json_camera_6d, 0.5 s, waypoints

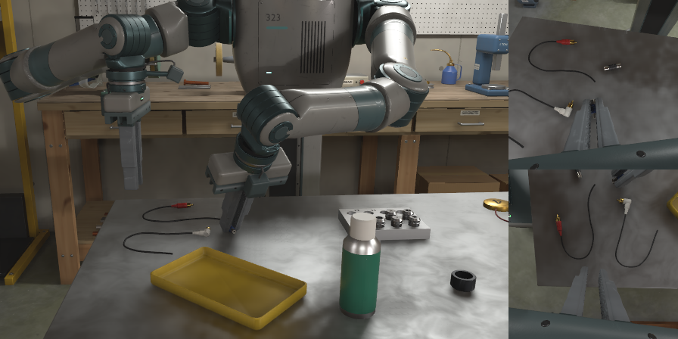R -222 20 959, -1 96 28, -5 28 -96, 19. L -43 96 944, -24 68 69, 90 -12 43, 9. Camera 379, 1 -96 -29
{"right": {"position": [-0.222, 0.020, 0.959], "rotation": [0.999, 0.019, -0.044, -0.047, 0.283, -0.958], "gripper": 0.019}, "left": {"position": [-0.043, 0.096, 0.944], "rotation": [-0.372, -0.726, 0.579, 0.896, -0.119, 0.427], "gripper": 0.009}}

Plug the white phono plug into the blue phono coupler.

{"right": {"position": [-0.223, 0.020, 0.958], "rotation": [0.999, 0.019, -0.044, -0.047, 0.283, -0.958], "gripper": 0.020}, "left": {"position": [-0.043, 0.073, 0.932], "rotation": [-0.515, -0.715, 0.472, 0.799, -0.202, 0.566], "gripper": 0.000}}
